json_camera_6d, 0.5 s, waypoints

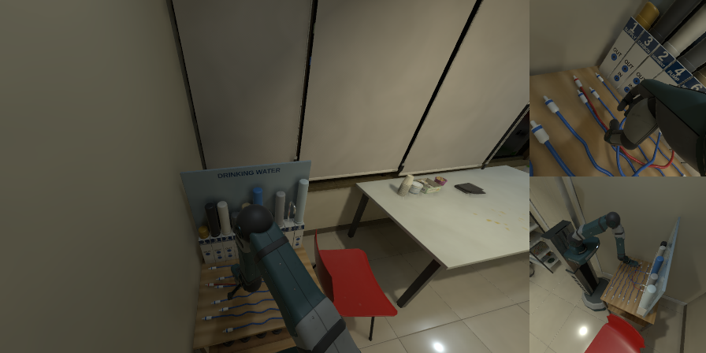R -140 510 865, -12 82 56, -46 -55 70, 11, tips 18 28 106, 17 66 107, 6 44 74. Camera 1775, 0 -84 -54
{"arm": {"position": [-0.140, 0.510, 0.865], "rotation": [-0.879, 0.175, -0.443, -0.461, -0.546, 0.699], "gripper": 0.011, "thumb": [0.018, 0.028, 0.106], "index": [0.017, 0.066, 0.107], "middle": [0.006, 0.044, 0.074]}}

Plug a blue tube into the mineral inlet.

{"arm": {"position": [-0.202, 0.572, 0.842], "rotation": [-0.832, -0.399, -0.386, -0.114, -0.557, 0.822], "gripper": 0.012, "thumb": [0.018, 0.027, 0.107], "index": [0.017, 0.065, 0.107], "middle": [0.006, 0.044, 0.073]}}
